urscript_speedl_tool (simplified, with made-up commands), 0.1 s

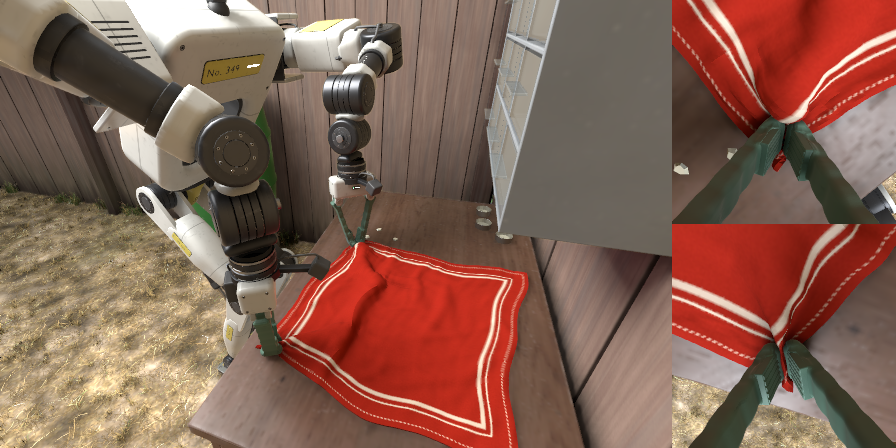R -122 450 370, 0 100 0, 18 0 -98, 2. L 33 448 670, 4 99 -13, -95 0 -30, 2. Camera 463, -2 51 86, 100 3 0

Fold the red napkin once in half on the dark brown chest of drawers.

right: speedl(in_tool([-0.003, 0.000, -0.109, 0.00, 0.00, 0.00]), a=5)
right: rq_move(255)
left: speedl(in_tool([0.013, 0.002, -0.102, 0.00, 0.00, 0.00]), a=5)
left: rq_move(244)
